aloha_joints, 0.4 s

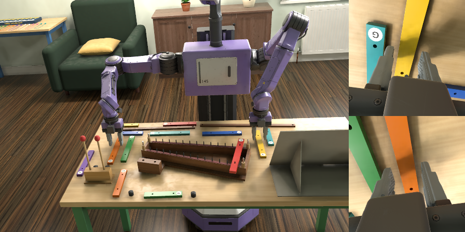R joints 89 98 80 110 -65 -95 40, 383 -495 32, 0 0 -100, 1 -100 0, 43. L joints 146 19 17 135 -52 -34 71, 354 190 31, 0 0 -100, 2 -100 0, 40. Torso joints 655. Base. Camera 1738 -13 913, -87 -12 -48, -9 99 -8
[2.551, 0.333, 0.304, 2.350, -0.902, -0.597, 1.246, 0.42, 1.551, 1.715, 1.390, 1.927, -1.139, -1.659, 0.704, 0.46, 0.655, 0.000, 0.000, 0.000]

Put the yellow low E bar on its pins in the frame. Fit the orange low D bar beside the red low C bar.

[2.514, 0.302, 0.292, 2.337, -0.937, -0.551, 1.257, 0.18, 1.541, 1.712, 1.363, 1.920, -1.169, -1.603, 0.679, 0.18, 0.655, 0.000, 0.000, 0.000]
